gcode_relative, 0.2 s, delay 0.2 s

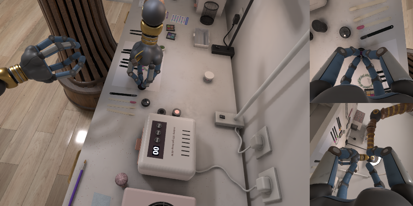R 544 -228 928, 1 100 0, 41 0 91, 50, tips 0 -35 179, 35 0 179, 0 35 179, -35 0 179. L 702 -41 786, 13 -24 -96, -31 -93 19, 16, tips 0 18 177, 20 1 178, 0 -18 178, -19 0 178. Camera 1131 -360 1442, -40 38 -84, 61 79 7

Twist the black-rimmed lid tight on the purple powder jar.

T1 G91 G1 X0.2 Y-0.2 Z-0.2 A0.0 B0.0 C0.0 S50.1
T2 G91 G1 X1.3 Y-2.0 Z0.3 A5.6 B3.1 C0.2 S1.3
